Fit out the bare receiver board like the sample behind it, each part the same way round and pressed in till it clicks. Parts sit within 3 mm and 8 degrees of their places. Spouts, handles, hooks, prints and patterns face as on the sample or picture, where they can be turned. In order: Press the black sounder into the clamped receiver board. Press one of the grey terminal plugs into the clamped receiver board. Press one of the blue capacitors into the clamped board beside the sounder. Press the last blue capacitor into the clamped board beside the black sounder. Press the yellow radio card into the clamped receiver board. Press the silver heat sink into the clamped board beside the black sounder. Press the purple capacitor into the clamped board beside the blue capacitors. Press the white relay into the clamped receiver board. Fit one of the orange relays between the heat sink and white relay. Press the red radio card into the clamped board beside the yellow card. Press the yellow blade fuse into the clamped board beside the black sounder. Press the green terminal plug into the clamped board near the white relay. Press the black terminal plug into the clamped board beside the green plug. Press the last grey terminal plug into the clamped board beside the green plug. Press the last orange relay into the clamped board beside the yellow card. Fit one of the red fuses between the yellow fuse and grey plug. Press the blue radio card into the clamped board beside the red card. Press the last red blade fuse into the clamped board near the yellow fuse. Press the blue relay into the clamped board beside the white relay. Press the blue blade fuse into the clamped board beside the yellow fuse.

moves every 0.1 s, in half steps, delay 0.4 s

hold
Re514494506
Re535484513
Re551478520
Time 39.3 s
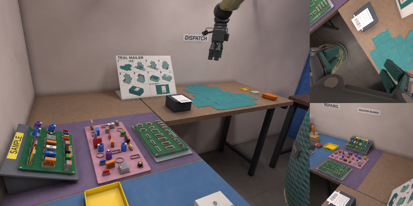C522 R584535506500600500543500590112e602429396

R501498499e542482517
Re521492507
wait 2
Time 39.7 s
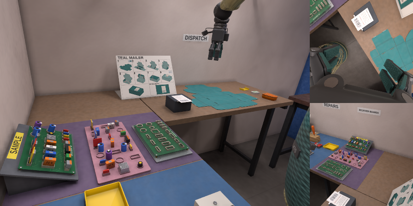C522 R584535506500600500543500590112e608426399

hold
hold
B499500507
B497500521
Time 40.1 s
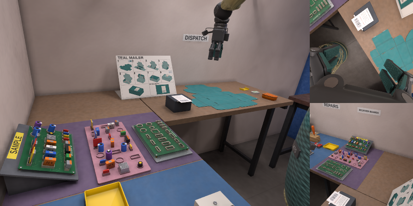C522 R583535506500600500543500590112e611425400

R497500497 B494500538
B492500552
R497498497 B490499562
R497498497 B489499568
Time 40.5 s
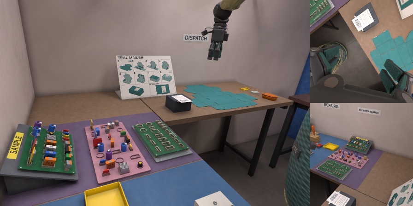C522 R580535504500600500541500591112e610425399

B489499569
B489499567
R500500500 B490499561
B492500551
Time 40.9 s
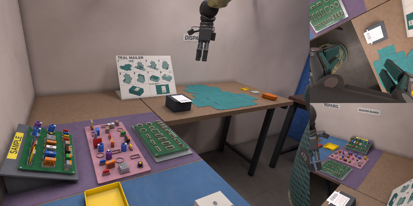C522 R555535487500600500524500597112e604425389

R501500501 B494500537
B497500521
R503500503
R503500503
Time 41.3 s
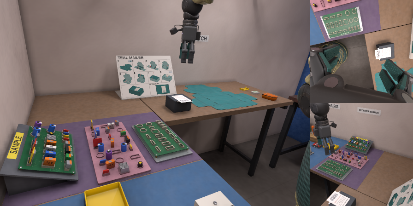C522 R534535466501600500506500600112e599425378

hold
hold
hold
hold
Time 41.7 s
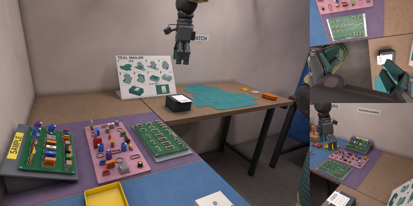C522 R530535461500600500502500600112e599425376

R492516483500502500460
R482534462500504500460
R471548439500508500460
R464554426500510500460
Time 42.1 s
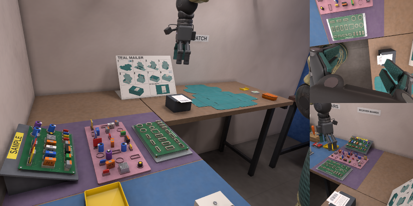C522 R530535462500600500502500600112e599425376

R463560419500510500460e475516466
R461562420501510501465e483512480
R461566420499510501500e487508496
R461566420499510501500e483508500
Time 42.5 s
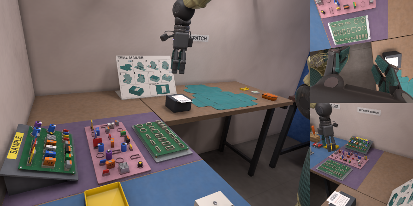C522 R525544450501600500508500600060e594428370

R460564419499512501500e480508503
R461564418499512501500e476510501
R461564418499510501500e468518493
R460566419499510501500e466518500
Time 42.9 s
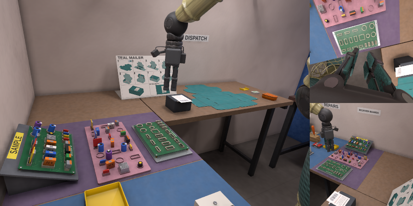C522 R516559433500600500515500599025e590431367

R460566419500510500500e466516511
R461564420499510501500e463516514
R460562419499510501500e460518514
R458562418499510501500e457522514
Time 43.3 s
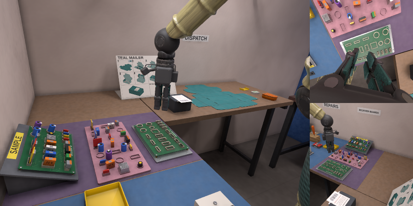C522 R508573415500600500523500597025e583435365

R460560419499510501500e457526508
R461552423499510501500e460526508
R471542439499508501500e466522502
R481530460499506501500e476518493
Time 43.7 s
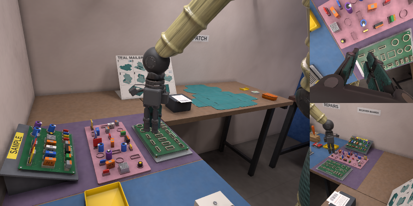C522 R499587397501600500531499595025e574439366

R490516479e489510494
Re496502501
hold
hold
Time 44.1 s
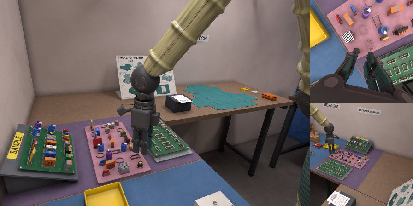C522 R493597384501600500537500593025e567445365

R500510497
R500520494501500501500
R501528496
R501528496
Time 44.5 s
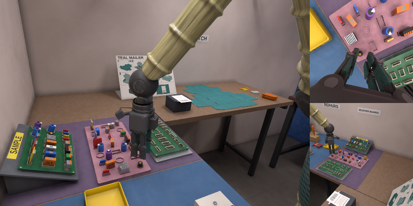C522 R493597384500600500537500593025e566445365

R501528499
R500524500
R500518500
R500512500
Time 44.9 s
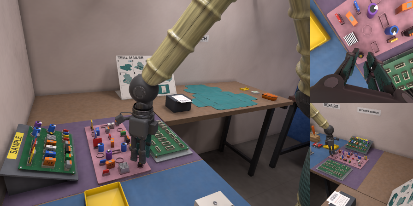C522 R493604383500600500537500593025e563448365

hold
hold
hold
hold
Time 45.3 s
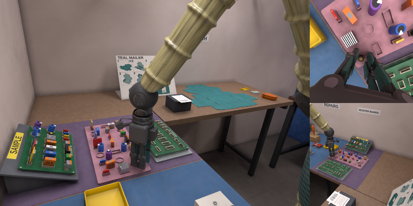C522 R493607383500600500537500593025e560450366

R501500499500500500475
hold
hold
hold
hold
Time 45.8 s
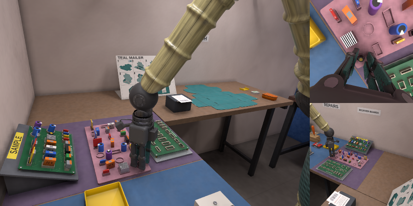C522 R493607383500600500537500593025e560450366

hold
R500498500
R500492500
R500486500
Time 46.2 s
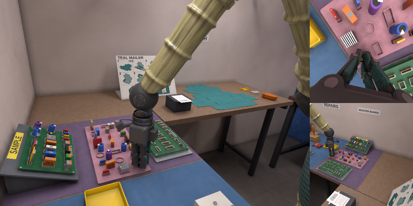C522 R493607383500600500537500593010e560450366

R500482500
R501480504500502500500
R504482521500506500500
R507484541500512500500
R512486569499520499500
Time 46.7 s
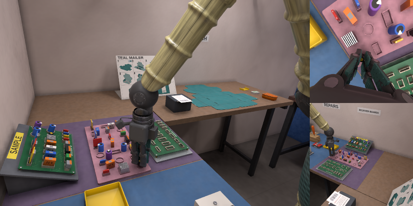C522 R493604383500600500537500593010e562449365

R516486591499526499500
R517490601500528500500
R517492603503528500500
R519494602503528500500
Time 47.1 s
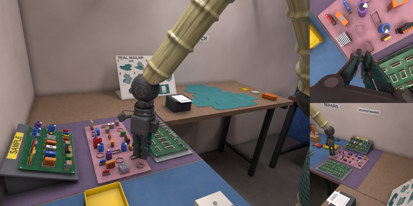C522 R494601391500600500545500589010e563446370

R519496602500530500500e494502540
R517500603500530500500e491504542
R516502602501528499500
R516504594501526499500
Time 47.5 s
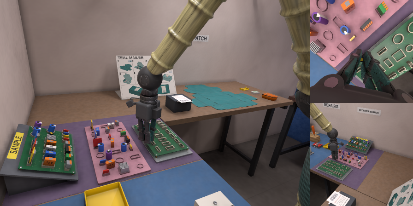C522 R498599413500600500563500578010e563444381

R515506584501524501500
R509506561501518501500
R505506537501510499500
R503504514501504499500
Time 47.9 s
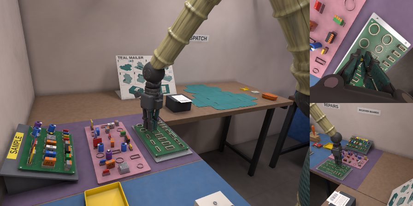C522 R502600435500600499578500562010e561446392

hold
hold
hold
hold
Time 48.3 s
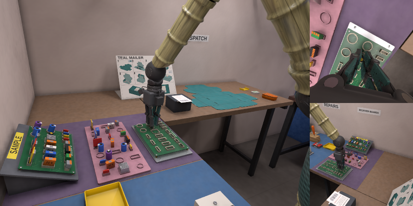C522 R503601445500600500583500555010e559447397

R500500500
R500502500
R501504499
R501508499
R501510499
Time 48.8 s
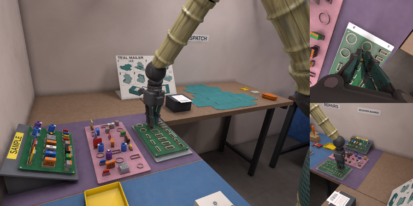C522 R503601445500600500583500555010e559447397

R500510500
R500510500
R500510500
R501510499
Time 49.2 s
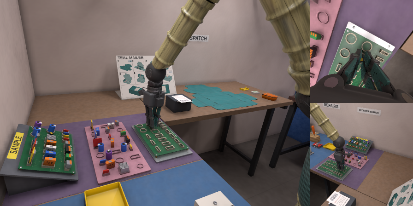C522 R504603445500600500583500555010e558448397

R499516499
R499520499
R500524500
R500530500
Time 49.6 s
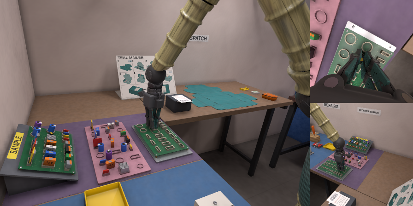C522 R504604445500600500583500555010e557448398

R500532500
R500538500
R500542500
R497504500
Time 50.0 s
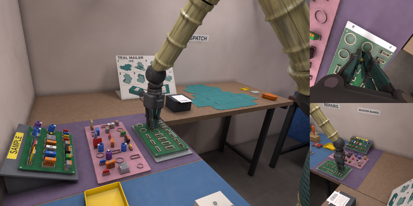C522 R504604445500600500583500555010e557449399

hold
hold
hold
hold
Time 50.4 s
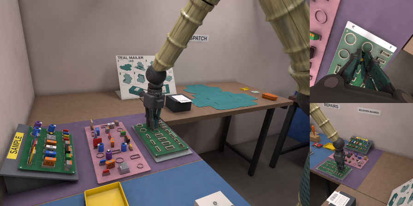C522 R504604445500600500583500555010e557449398

hold
R500500500
hold
hold
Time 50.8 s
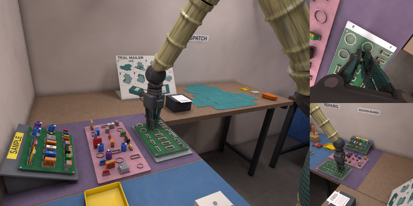C522 R504604445500600500584500555010e557449398

hold
R499500499500500500515
hold
hold
R500500500
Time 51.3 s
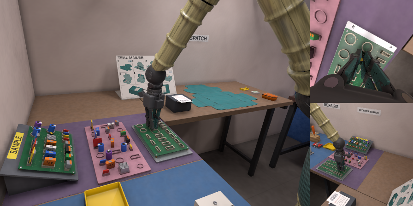C522 R504604445500600500584500555010e557448399

R500496500
R501484499
R497474497
R485474493500502500500
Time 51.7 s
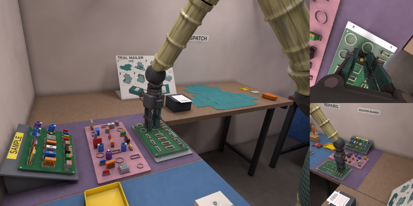C522 R503604445500600500584500555026e557449399

R462480490500506500500
R435488485500508500500
R413490479500508500500
R403492475500510500500
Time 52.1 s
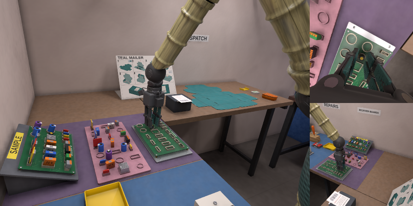C522 R502600444500600500584500554026e559447396

R403494475500512500500
R401494476501512501500
R404496476501510501500
R410496476500510500500e461548477
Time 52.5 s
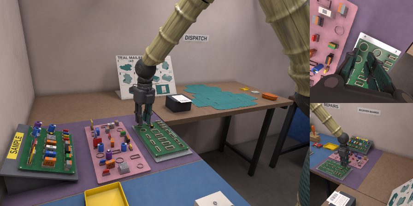C522 R487598441500600500587500550026e552453389

R425498481499508501500e468542484
R448498487500506503500
R470498493
hold
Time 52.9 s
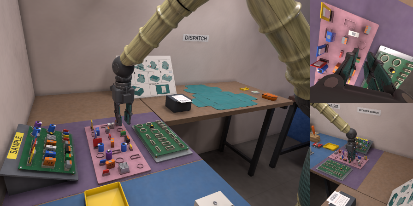C522 R466597436501600500591499542026e543464383

hold
hold
hold
R499510499
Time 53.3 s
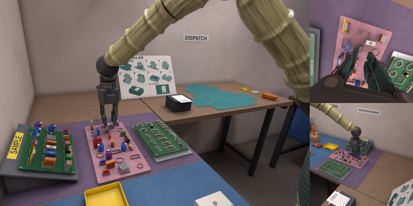C522 R456596433500600500592500539026e540468381

R496522499
R496530499
R497530500
R499526499
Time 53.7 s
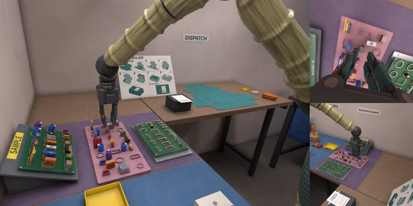C522 R456597433500600500592500539026e540468382

R500524497
R501518499
R500510500
R500504500
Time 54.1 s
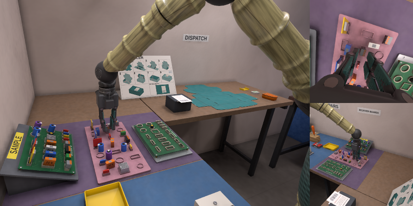C522 R455604433500600500592500539026e537471383

hold
hold
hold
R500498500500500500474
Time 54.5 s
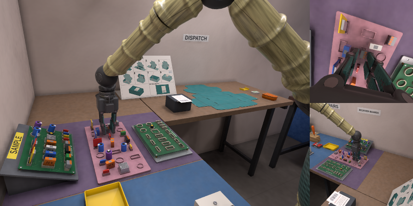C522 R455606433500600500592500539026e536473383

hold
hold
hold
hold
hold
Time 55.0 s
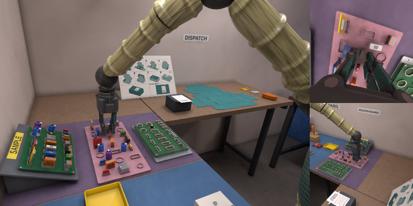C522 R455606433500600500592500539014e536473383

R501492499
R501480499
R503468500
R508460500
R527462499
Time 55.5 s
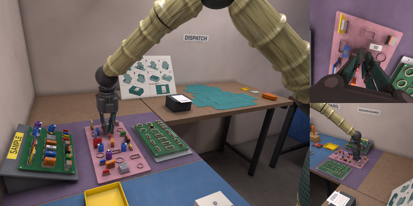C522 R455606433500600500592500539013e536473383

R552470499
R578480499
R596486501e545448492
R602492501e547450493
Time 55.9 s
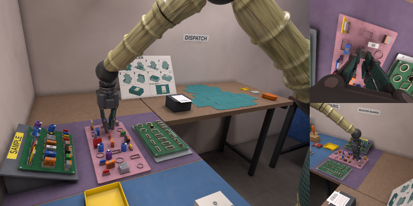C522 R457600433500600500592500539013e540467382

R605496501e548452498
R605500501e547456502
R605502501e545458506
R605504501e544462510
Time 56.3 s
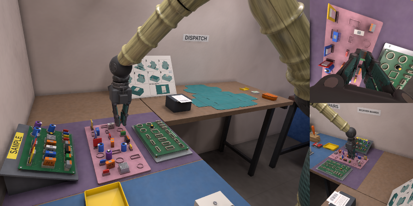C522 R474595433499600500592501539013e550456381

R605508501e544464513
R600512500e538470516
R592514500e532474519
R572514499e522482520
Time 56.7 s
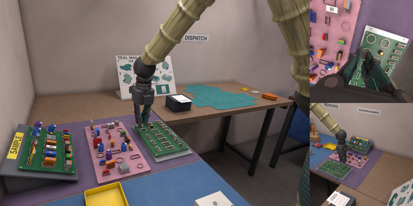C522 R500596433499600500592501539013e561446382

R550514499e511492517
R525510500e503498509
R508506500e500502503
R503502500e500502500
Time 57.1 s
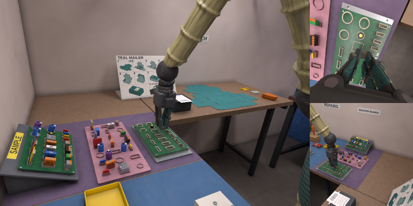C522 R518598433499600500592501539013e568440387

hold
hold
hold
R499504499
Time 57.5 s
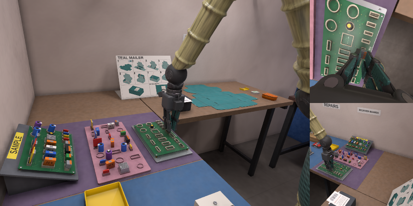C522 R523600433500600500592500539013e569440388

R500506500
R500508500
R501510499
R501512499500498500500
R500514500
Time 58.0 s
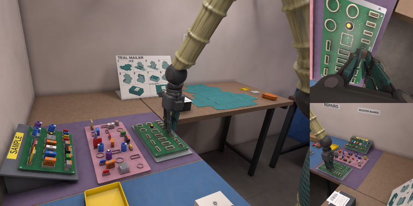C522 R523601433500600500592500539013e569440389

R500516500
R500520500
R500522500
R500526500
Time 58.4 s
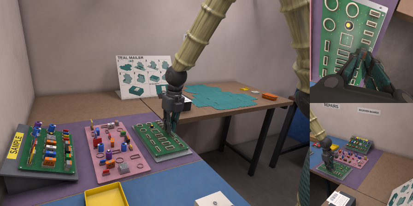C522 R523602434499600501592500540013e568441390

R500524500
R500530500
R500534500
R499502501500500500500
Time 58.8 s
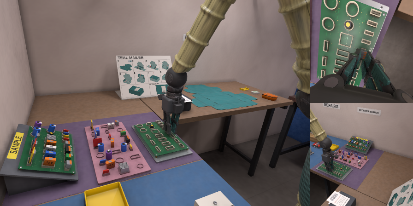C522 R523603434499600501592500540013e567441391

R499502501497500497500
hold
hold
hold
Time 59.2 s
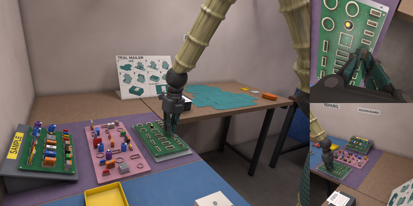C522 R523603434499600502592500540013e567441390

hold
R500500500
hold
hold
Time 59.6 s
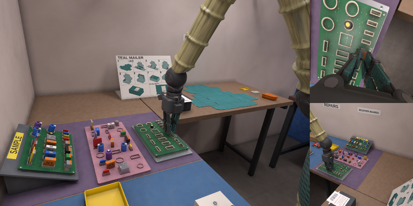C522 R523603434500600501592500540013e567441390

hold
R500500500500500500518
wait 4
R499492499
R500480497497500500500
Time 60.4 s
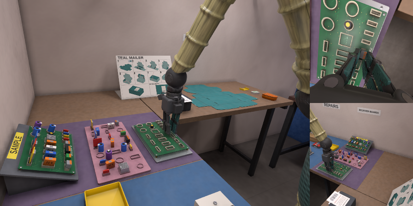C522 R523603434500600501592500540032e567441390

R492468491
R476462484500502500500
R458468471
R441480460
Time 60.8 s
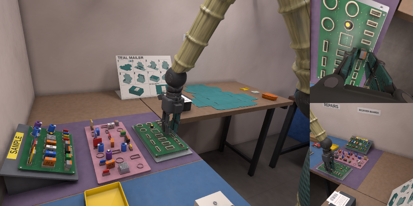C522 R523602434500600501592500540032e568440390

R428490455
R420498450
R414502444
R414506444500502500500
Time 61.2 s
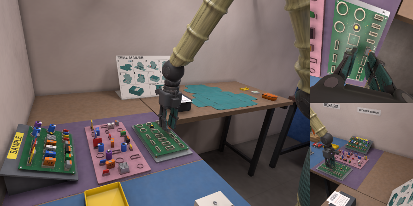C522 R516595429500600500592500539032e569440380

R416506445e469528486
R417508447e472526494
R427508454e473524501
R440510461e477518511
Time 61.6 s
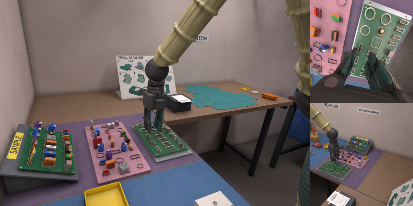C522 R499595418500600500592499539032e562447370

R455506471
R473506484
R487504490
hold
